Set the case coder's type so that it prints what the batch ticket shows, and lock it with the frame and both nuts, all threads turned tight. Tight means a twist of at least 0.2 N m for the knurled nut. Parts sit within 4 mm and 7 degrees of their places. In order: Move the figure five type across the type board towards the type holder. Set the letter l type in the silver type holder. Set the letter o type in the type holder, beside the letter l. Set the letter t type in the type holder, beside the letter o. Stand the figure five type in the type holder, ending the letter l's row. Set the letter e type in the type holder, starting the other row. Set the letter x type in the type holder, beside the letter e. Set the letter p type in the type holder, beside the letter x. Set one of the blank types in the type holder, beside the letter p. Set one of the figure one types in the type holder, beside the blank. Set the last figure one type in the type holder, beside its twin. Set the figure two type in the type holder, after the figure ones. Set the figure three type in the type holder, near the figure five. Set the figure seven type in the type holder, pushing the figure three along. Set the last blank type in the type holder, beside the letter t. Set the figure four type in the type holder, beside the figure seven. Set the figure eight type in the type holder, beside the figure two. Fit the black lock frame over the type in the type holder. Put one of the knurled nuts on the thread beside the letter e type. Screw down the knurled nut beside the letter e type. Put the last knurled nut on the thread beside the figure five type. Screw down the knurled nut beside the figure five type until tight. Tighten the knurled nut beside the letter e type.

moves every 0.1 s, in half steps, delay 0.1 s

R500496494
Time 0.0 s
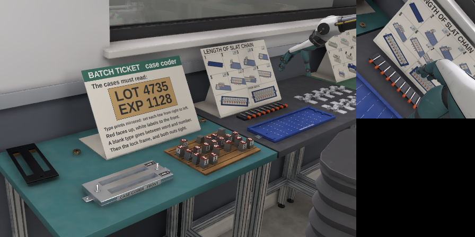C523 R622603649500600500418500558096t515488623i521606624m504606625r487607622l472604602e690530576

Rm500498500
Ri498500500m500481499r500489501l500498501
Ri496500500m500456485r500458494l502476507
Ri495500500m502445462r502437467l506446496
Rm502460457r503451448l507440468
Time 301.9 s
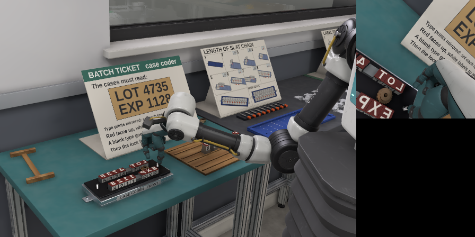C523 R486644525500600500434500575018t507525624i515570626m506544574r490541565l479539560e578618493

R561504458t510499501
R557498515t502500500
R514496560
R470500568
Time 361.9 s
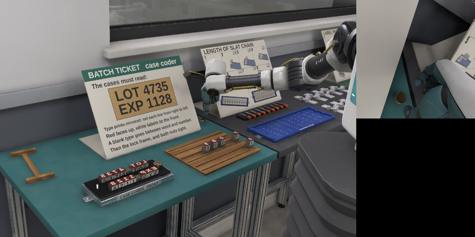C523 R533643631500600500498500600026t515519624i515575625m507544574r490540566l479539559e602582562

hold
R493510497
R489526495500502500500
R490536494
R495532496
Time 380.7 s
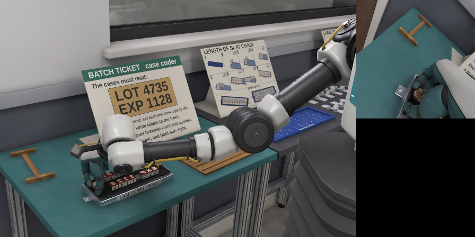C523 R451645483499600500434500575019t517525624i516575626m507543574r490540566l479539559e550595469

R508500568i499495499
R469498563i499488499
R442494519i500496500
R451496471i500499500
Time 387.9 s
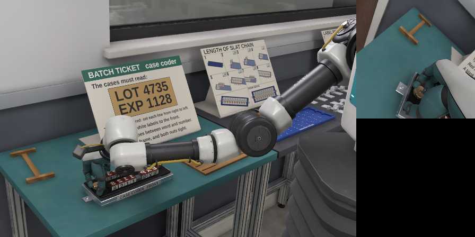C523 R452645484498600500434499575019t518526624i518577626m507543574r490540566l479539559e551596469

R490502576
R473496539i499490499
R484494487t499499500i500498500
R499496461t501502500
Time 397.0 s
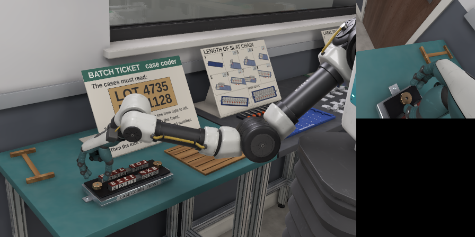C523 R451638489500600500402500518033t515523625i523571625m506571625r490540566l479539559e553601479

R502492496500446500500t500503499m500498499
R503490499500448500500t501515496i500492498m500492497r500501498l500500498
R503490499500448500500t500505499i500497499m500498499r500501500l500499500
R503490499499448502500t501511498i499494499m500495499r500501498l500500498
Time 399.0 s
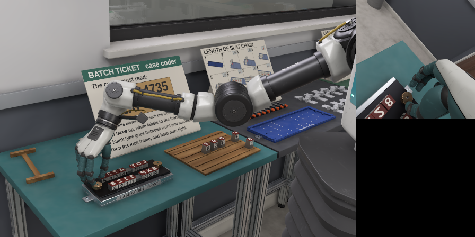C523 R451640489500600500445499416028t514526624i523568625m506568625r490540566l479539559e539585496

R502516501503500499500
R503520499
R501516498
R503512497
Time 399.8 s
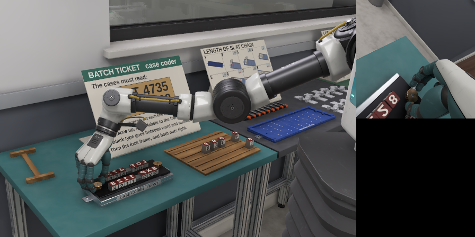C523 R451646489500600501445501416028t515526624i523568625m506568625r490540566l479539559e538583495

hold
Rt501499500
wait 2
Rt500511500i500489500m500489500
Rt501507499i500497500m500496499r500500499
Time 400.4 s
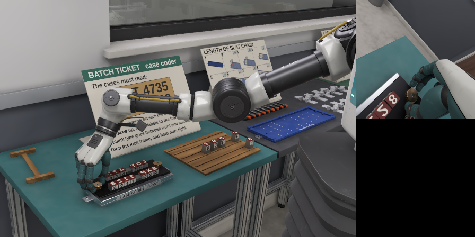C523 R450646489500600501445501416027t515526624i523568625m506568625r490540566l479539559e537582495

R503496497t502519494i499492497m500492496r500500497l500500498
Rt503530488i498486494m499490494l501500497
Rt503531487i498482494m499489495r500500497
Rt504531487i497480493m499488495r500500497l501501497
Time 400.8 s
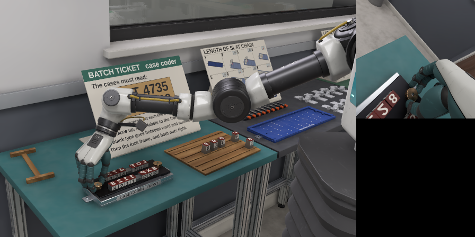C523 R450646490500600501445501417019t515530624i524568626m506561623r490540563l479539557e537582495

R504496495500506500500i497479493r500500497
R505496493500518500500m500490496r500500497l500500498
R505494493500530500500r500500497l500500498
R505494493500534500500
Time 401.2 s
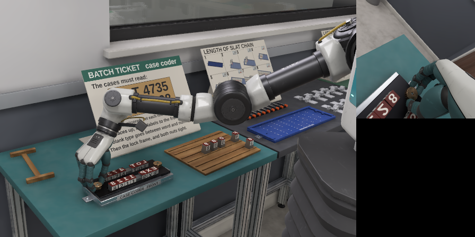C523 R450646490500600500439501421018t514531624i523567625m505560623r490540560l479540554e541588495

R503494493500532500500r500501498l500501498
R503496493500528500500
R503496493500528500500
R503494493500526500500t509531487i498483494m500489495r499501499l500501499
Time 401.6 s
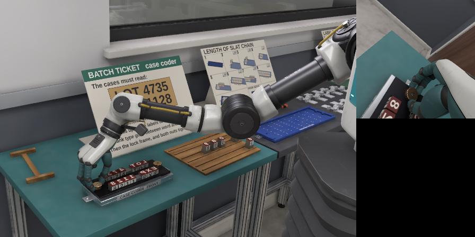C523 R451646490500600500424501435016t511531623i523564625m506561624r490541558l479541552e546594493

R502494494500526500500
R500496494500526500500
R501496492502528501500t511531487i497485495r500501499
R501494492502528501500
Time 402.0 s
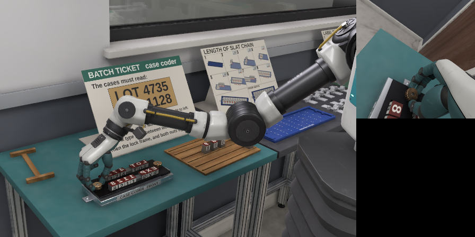C523 R451646490501600500414501450016t510531623i524563625m506561624r490542557l478542551e549598490

R503494493499528502500
R500494494499528502500t512531486i498485494
R500496494500526500500
R501494492500526500500
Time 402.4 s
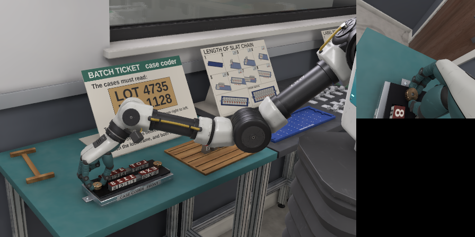C523 R451646490500600500406500466016t510531623i524563625m506561624r490543556l478542551e551600487

R501494492500526500500t513531486
R501494492500528500500
R499494491500522500500
hold
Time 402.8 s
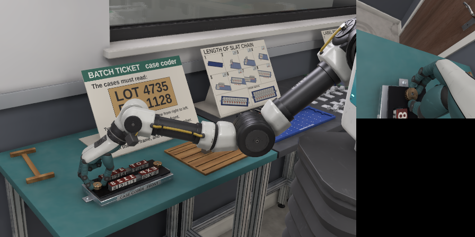C523 R451646490501600501402501483016t511531623i524563625m506561624r490543556l478542551e553601485

R499494491499504502500t513532486
R499494491499502502500
hold
R501496498500500500500t514532485i497484494
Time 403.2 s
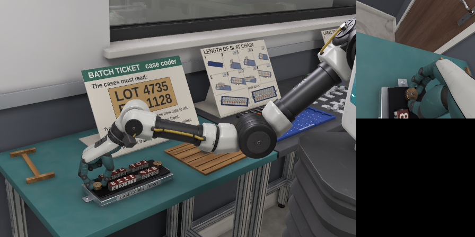C523 R451646490500600501401500486016t512531623i524563625m506561624r490543556l478542551e553602484

hold
R502496496
hold
Rt510527489i497486495m499491496
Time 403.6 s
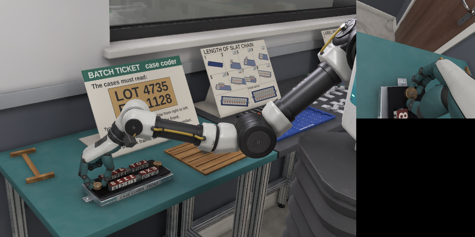C523 R451646490500600501401501485016t515531624i524564625m506560624r490543556l478542551e553602485

R499496491500498500500t504512497i499494499m500496499
R498496488500494500500t500499500i500501500m500501500
R498496488500490500500t500497500i500503500m500503500
R500496489497488501500t500497500i500505500m500505500
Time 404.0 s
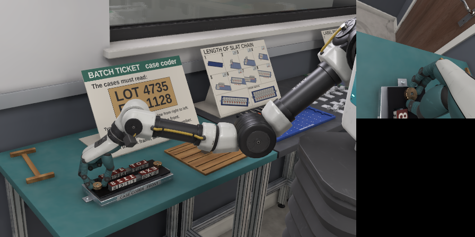C523 R451646490500600501402501483020t514528624i524565625m506561624r490543556l478542551e552601485

R502496494497486501500i500503500
R502496496500486500500i501500500
R503496499500488500500t503500499i500499500
R502496496500486500500i500499500
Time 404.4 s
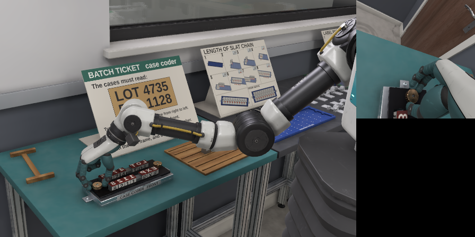C523 R450646489501600501404501474026t513526624i524568625m506565624r490543556l478542551e551601486

R503496497500460500500
R503494497500430500500
R502494501500420500500t502500500
R500494500499428502500t500499500r500499501l500499501
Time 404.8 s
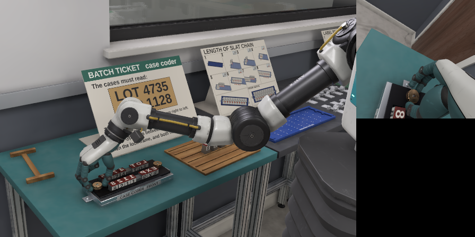C523 R451646489501600501417501445026t515526623i524567625m506565624r490543556l478542551e546595492

R501496498500436500500
R503496499500450500500
R503494497500472500500r500500501l500500501
Rm500501500r500500502l501500501
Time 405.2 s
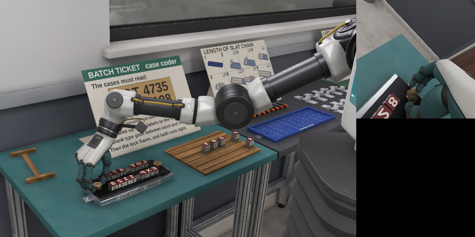C523 R450646489500600501444501417027t515525623i524567625m506565624r490541557l478541552e537583495

Rt500500501l501500502
Rr500500502
Rt500502501i499496500m500498501r500499507l500498506
R504496500t500511500i499490500m500491501
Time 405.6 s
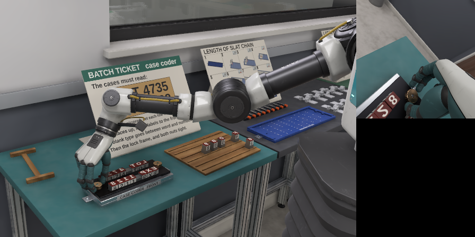C523 R451646489500600501445501416027t515525624i524566625m506566624r490541561l479540555e538583495

R504496500t500512500
Rt501510498i499498499m500498499r500500501
Rt502522492i498492496m500494495r500500497l501501498
R504498500500512500500t504533485i498486493m499488492
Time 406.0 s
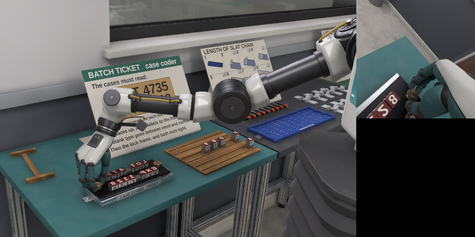C523 R451646489500600501445501416019t515529625i523563625m506562625r490540565l478539559e538583495

R503498497500526500500t504530486i498485494r500500497l501501497
R502496494499534502500t504532486i497481493m499484493r500500497l501500498
R502496496499534502500i497482494l500500498
R502496496500532500500t507532487r500500497l500500498
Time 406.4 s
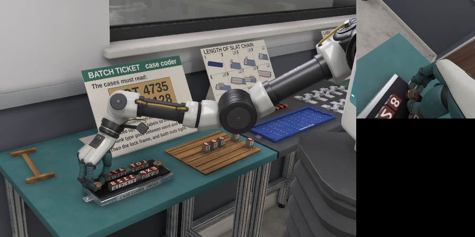C523 R451646489500600500430500428017t511531624i524561625m505562624r490540561l479540555e544592494

R501496498500528500500
R502496496500526500500t510532486r500501497l500501498
R502496496500526500500
R502496496502526501500t512533486r500501498l500501498
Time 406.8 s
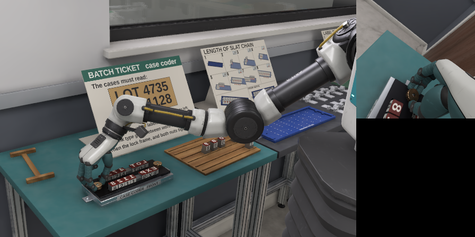C523 R451646489500600500419500442015t510531623i525561625m505561624r490541558l478541553e547596492

R502496496502526501500
R502496496500520500500
R502496496500516500500t514533486i495483493r499501499l500501499
R504496495500510500500
